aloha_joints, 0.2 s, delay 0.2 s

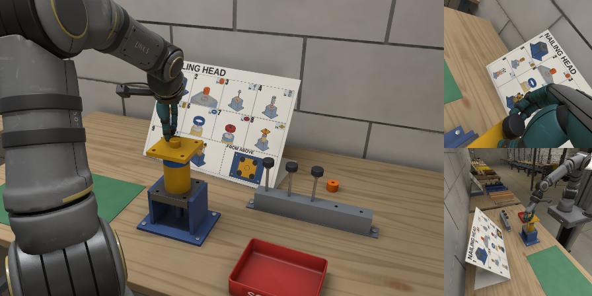R joints -49 19 -40 105 34 28 -31, 526 142 217, -2 0 -100, 94 33 -2, 31, tips 13 17 104, 21 61 105, 6 61 105. Torso joints 567. Base. Camera -174 -268 605, 82 33 -47, 38 -92 0
[-0.860, 0.324, -0.702, 1.837, 0.595, 0.481, -0.535, 0.39, 0.013, 0.017, 0.104, 0.021, 0.061, 0.105, 0.006, 0.061, 0.105, 0.567, 0.000, 0.000, 0.000]

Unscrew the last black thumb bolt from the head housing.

[-1.396, 0.823, -1.318, 1.655, 0.376, 0.811, 0.764, 0.38, 0.013, 0.017, 0.104, 0.021, 0.061, 0.105, 0.006, 0.061, 0.105, 0.568, 0.000, 0.000, 0.000]
